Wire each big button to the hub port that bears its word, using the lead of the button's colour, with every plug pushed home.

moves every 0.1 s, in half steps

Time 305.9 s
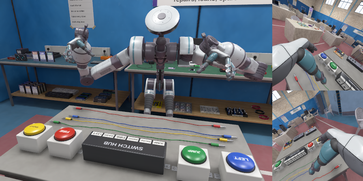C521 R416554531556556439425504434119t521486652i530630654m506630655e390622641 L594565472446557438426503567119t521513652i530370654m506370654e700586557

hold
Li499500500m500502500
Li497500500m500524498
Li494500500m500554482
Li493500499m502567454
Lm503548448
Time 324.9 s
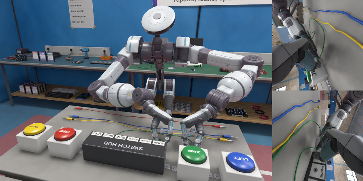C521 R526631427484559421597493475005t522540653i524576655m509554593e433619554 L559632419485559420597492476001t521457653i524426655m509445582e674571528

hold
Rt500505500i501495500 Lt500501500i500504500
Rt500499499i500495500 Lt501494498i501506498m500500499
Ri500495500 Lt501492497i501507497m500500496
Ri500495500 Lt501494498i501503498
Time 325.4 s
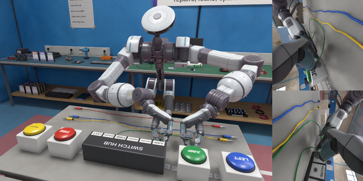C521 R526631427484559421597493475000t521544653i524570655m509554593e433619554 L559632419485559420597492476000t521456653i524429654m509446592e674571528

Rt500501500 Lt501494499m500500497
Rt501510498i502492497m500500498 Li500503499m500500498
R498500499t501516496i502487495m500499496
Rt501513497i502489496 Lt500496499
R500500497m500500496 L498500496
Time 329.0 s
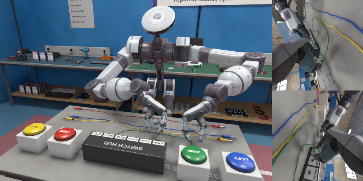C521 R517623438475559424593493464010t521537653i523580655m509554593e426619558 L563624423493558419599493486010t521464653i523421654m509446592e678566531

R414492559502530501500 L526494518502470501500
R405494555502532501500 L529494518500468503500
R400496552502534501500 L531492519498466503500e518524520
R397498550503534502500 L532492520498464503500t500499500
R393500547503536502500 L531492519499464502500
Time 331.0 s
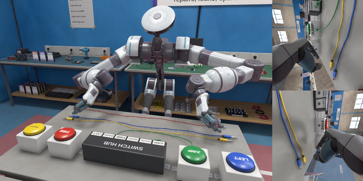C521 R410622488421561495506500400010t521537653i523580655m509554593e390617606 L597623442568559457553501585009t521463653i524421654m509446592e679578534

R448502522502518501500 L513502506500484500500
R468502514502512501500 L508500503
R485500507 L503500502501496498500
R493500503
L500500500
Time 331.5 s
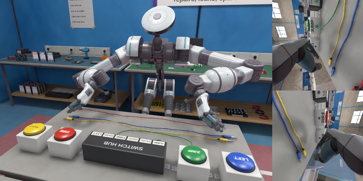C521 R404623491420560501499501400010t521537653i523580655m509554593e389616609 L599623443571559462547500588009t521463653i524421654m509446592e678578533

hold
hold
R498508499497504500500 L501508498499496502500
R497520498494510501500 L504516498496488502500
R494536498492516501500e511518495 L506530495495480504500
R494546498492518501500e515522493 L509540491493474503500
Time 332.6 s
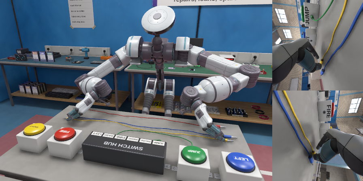C521 R402636491421560510482493402010t521537653i523580655m509554593e393623608 L601636442576560476525507597009t521463653i524421654m509446592e670586527

R499518502 L502522501
R500514500 L500514500
hold
hold
Lt502501500
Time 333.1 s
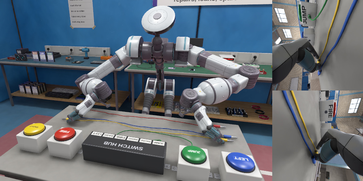C521 R402639491421560510482492402009t520537653i523580655m509554593e394624608 L601639442576560477524507597009t520463653i524421654m509446592e670587527

Rt503499500
Lt503501500
R500502500t502503500i500498500 Lt502497500i500502500
R500500500t502504500i501496500 L500500500t502496501i500503501
R500502500i500496500
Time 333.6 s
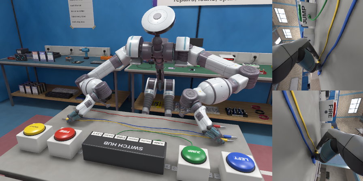C521 R402638491421560510482492402007t520539653i524578655m509554593e394624608 L601639442576560477524507597008t520462653i524422655m509446592e670587527

R500504500t501504500i500496500 Lt501495500i500504500
Ri500496500 Lt501494500i501506500
Rt502504500i501496500 Lt501494500i501506500
Rt502504500i501495500 Lt501499500i501506500
Rt502504500i501494500 Lt502494498i501506498
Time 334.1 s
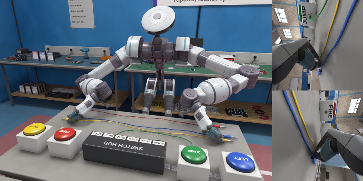C521 R402639491420560509483492402001t520543653i524574655m509554593e394624608 L601639442576560476524507597000t520457654i524427656m509446592e670587527

R498496499t502504499i501494498 L498492499500502500500t502488496i502511496m500500496
R495482497500498500500t502509497i502489496m500500496 L494476501501504498500t502483494i502515494
R492464494500490500500t502515495i502485494 L476458503500510497500t501489496i501510496m500500496e499480494
R490448493500480500500t501510497i501491497m500500496 L452446505500520497500t501494498i501506498m500500496e497472490
R489448492500470500500t501508498i501493498m500500496 L428446508501530498500m500500496
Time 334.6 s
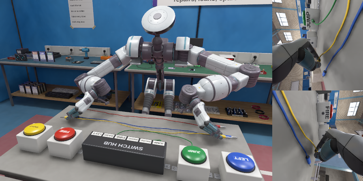C521 R401633489420560504489492401000t521544653i524572655m509554589e391621610 L597632442575559471531507595000t520456653i524428655m509446587e670584526

R489456492500466500500t501509497i501491497m500500496 L414454511502536497500m500500496
R490466493500464500500t502511496i502490496m500500496 L406464512502538497500m500500496
R490470493500462500500t501512496i502488496m500500496e464448555 L404468511501540496500t502492498i501508497m500500496e481486482
R489472492499462502500t501514495i502487495m500500496e464446558 L405468509502540497500t502490497i501510497m500500496e479482481
R487474494497462500500t501513496m500500496 L407470510503540495500t502488497i501511497m500499497e478484482
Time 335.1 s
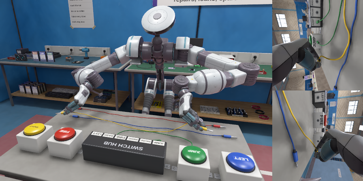C521 R399623486421558480520493402000t520544652i524572655m509555582e383610621 L573622444564557449560504580000t521457653i524428655m509446581e665580522

R487478494498462499500t502513496i502486495 L405474509502540497500t502487496i502512496m500499498e478490482
R486480492500462500500m500501498 L405480509502540497500t502485496i502514495e478488482
R487486491500462500500 L408482509502540497500t502485495e480486483
R487486491500462500500 L408482509502540497500
R486488492498460499500 L408486509502540497500
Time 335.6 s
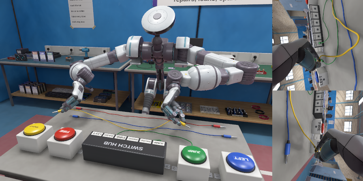C521 R396618483431558456550493413000t520544652i524572654m509555579e377598633 L549616446545556431584499554000t520456653i524429655m509445579e659577517

R484490491498460499500 L409488507502540497500
R482492490500462500500 L409490507502540497500e471488482
R484492489500462500500 L411492506502538497500e468482480
R484494489500462500500 L411494506502538497500e468482480
R482496490498464499500 L415496506502538497500e467488481
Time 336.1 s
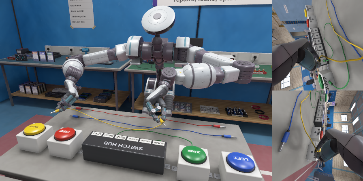C521 R394616480449557436575494434000t520544652i524572654m509556579e374587640 L525614447522556420597495524000t520456653i524428655m509445579e651574512

R482494490498468499500 L421496505501536498500e470486484
R485496490500474500500 L432496503501532498500e473488486
R490496490500480500500 L447496502503524500500e476488488
R496500495500486500500t502509497i502490497m500500499 L470500501503514500500
Rt501505499i501495499 L486502500t503487496i502513495
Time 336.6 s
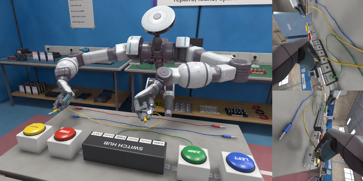C521 R391615477463557426587493451000t520544652i524572654m509556579e373584640 L509613448505557418600493501000t520456653i524428655m509445579e644571509

R500500500 L496500499500504500500t502492498i501508497m500499499
Rt501505499 Lt502494498i501506498
hold
hold
Lm500501500
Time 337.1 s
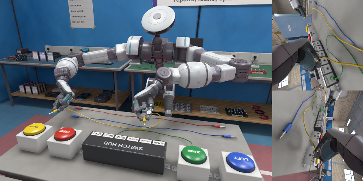C521 R391615477464557426587493452000t521544653i524573655m509555578e373584640 L508613448503557418600493499001t521457653i524428655m509444578e644571509

hold
hold
R497510493500494500500 L496516495502504501500
R495526487501486498500 L489534488502512501500
R490548476504478498500 L481558479503520500500
R486562468504472498500 L476570471504526498500
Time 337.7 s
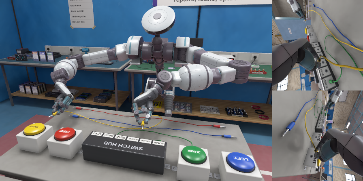C521 R391620475471558424591493459000t521544653i524573655m509555578e374588636 L506619446497558418599493492000t521457653i524428655m509444578e644574509

R486560461504472498500t501507499i501492498 L474570464503526500500t502492498i501507498e483502493
R487548456503478500500t501508498i501491497 L477556459503522500500t502491498i502509498
R490524459503488500500t501510497i501489496 L483532461502514501500t502489497i502510497
R493510465t501508497i501491497 L490510466t502488497i502512496
R494498474500500500500t501506498i501494498e505500469 L494500474t502489497i501510496
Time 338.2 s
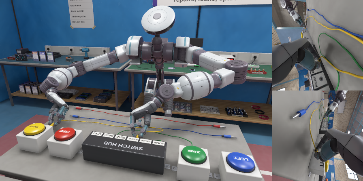C521 R388630465484560422596492475000t520544653i524572655m509555578e379599623 L500631437485559421597493477000t521456653i525429655m509444578e639573507

R495498479e504500481 L494498481t501493498i500506498
L495500489
Rt501507498i501493498
Rt500508498i501492498
Rt501510497i502491497
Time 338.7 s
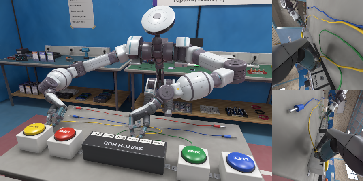C521 R388630463484560422596492474000t521544653i524571654m509555578e379599620 L499631435485559421597493476000t521456653i524428655m509444578e637572506

Rt501511497i502490497
Rt501513496i502488496
R499502494t502517494i502484494m500500501 L501500496t502490497i502510497m500500501
R497500490t503517494i503484493 L499500492t502489497i502511496
R496500488t501494502i499506502m499499515 L498500486
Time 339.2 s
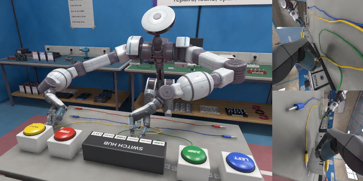C521 R387630461484560421596492474000t521551651i526565653m509555579e379600619 L499631434485559421597493476000t521456653i524428655m509444579e637572506

Rt501497502i499503502
Rt500499502i498502502 Lm500500499
R500498500i500499501 Lt501488497
R500500500t500503500i500496500
Rt501506498i501493498m500500499
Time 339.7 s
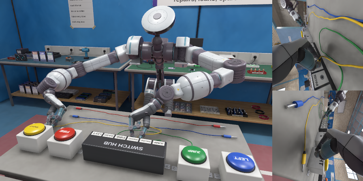C521 R387630461484560422596492474000t521549653i525568655m508554593e380600618 L499631433485559421597493477000t521456653i524428654m509444578e637571505

R500502500500502500500t501508497i501491497m501500498 Lt501490497i501509497
R499498504500506500500t500502498i500499498 L498500496t501491498
R499494509502512501500t500492500i499510500m501500500 Lt501492498i501508498
R496490512500522503500t500487501i498515501m500500501 L497498493t501491497i501509497
R498488513502530504500i498512501 L497498493t501489497i501510497
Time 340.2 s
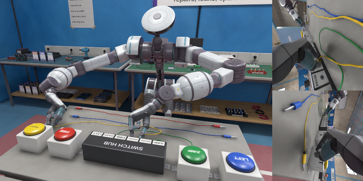C521 R386629462477560424594493466000t521544653i524574655m509554592e378597621 L499631432485559421597493477000t521456653i524428655m509444578e636571505

R497488518502534504500 Lt501488496i502512496
R499486519502534504500i500501500 Lt501491497i501509497
R498486520500536503500 Lt501493498i501507498
R497486518500536503500 Lt501494498
R497486518502536504500
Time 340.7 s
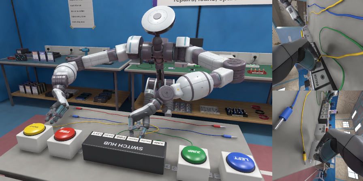C521 R385626467453560435579497439010t522537653i523579655m509555593e375589628 L498630432485559421597493476000t521456653i524428655m509444578e636571505

R497486515502534504500
R496488512500530503500e501506498 Li501506498
R494490508500522503500
R497494505500514503500
hold
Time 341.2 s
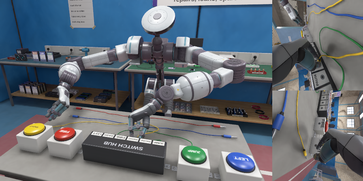C521 R383623470438559448564499423010t522537653i523579655m509555593e375590628 L498630432485559421597493476000t521457653i524428655m509444578e636571505

hold
R499500502500502500500
hold
hold
hold
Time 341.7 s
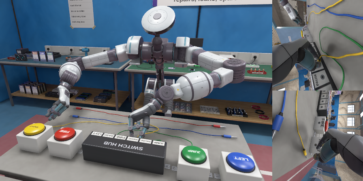C521 R383623471437559449563499422010t522537653i523579655m509555593e376591628 L498630432485559421597493476000t521457653i524428655m509444578e636571505

R500510497498504499500
R498520496497510498500
R493534495495516497500
R490542493494520498500
R490548493494522498500
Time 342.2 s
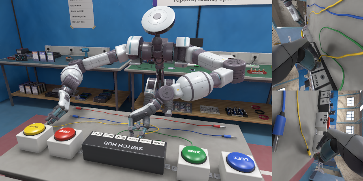C521 R381628470434559454555496417010t522537653i523579655m509555593e377596626 L498630432485559421597493476000t521457653i524428655m509444578e636571505

R492544494494520498500
R495534497
R498528499498504499500
R500522500
R500520500
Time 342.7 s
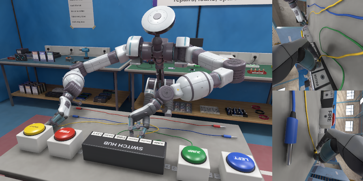C521 R380638469431559458547493412010t522537653i523579655m509555593e379602625 L498630432485559421597493476000t521457653i524428655m509444578e636571505

R500512500 Lt500493498m500500501
hold
hold
Rt501502500i500497500
R500500500t502506500i501494500
hold
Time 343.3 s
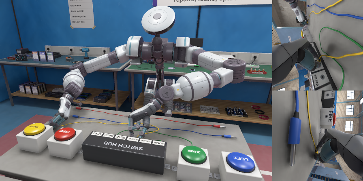C521 R380638469431559458547493412008t520538653i523578655m509555593e379603625 L499630432485559421597493476000t521457653i524428655m509445579e636571505

Rt502506500i501494500
Rt501505500i501494500
R498502499t501501499i500498499
Rt501506498i501493497m500500499
R498500499t502511497i502489496m500499496
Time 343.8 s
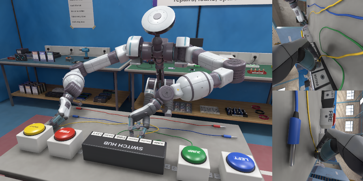C521 R380638469431559458547493412001t521542653i524573655m509555592e379603625 L499630432485559421597493477000t521457653i524428655m509445579e636571505

R502486501t501507498i501494498
R504468505500496500500m500500496
R508442510499488502500m500500496
R511428515499480502500i501494498m500500496 Li501507498
R515430518500470500500t501507498i501493498m500500496
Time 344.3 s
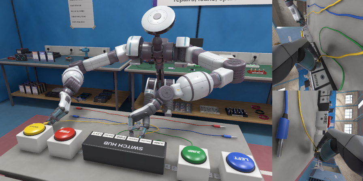C521 R382629471433558453553493416000t521543653i524572655m509554586e377597628 L498630432485559421597493477000t521456653i524428655m509445579e636571505

R513440519500464500500t501508498i501491498m500500496
R513454519500462500500t501510497i501490497m500500496
R515464520500462500500t502511497i502488496m500500496 L498500499
R515474520500462500500t502513496i502487495m500501497
R512480521498464499500t502515495i502486495
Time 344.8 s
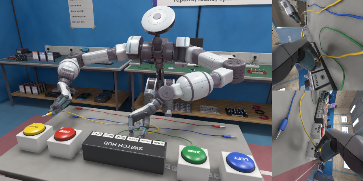C521 R387617475450557435577494436000t521543653i524571655m509554580e373583637 L498630432485559421597493476000t521456653i524428655m509445579e636571505

R510488517500468497500m500501499 Lt500493498
R508494513500476497500m500501499
R505498506500484500500
R503500502500492500500t502512496i502489496
Rt501507498i501493498
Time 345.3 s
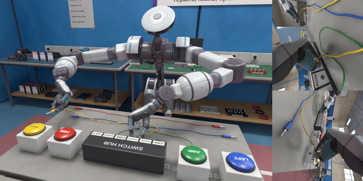C521 R389615477464557426587493452000t521544653i524571655m509556579e373581640 L498630431485559421597493477000t521456653i524428655m509445579e636571505

Rt501506499i501495499
R500500500
R500500500500498500500i501494498
hold
hold
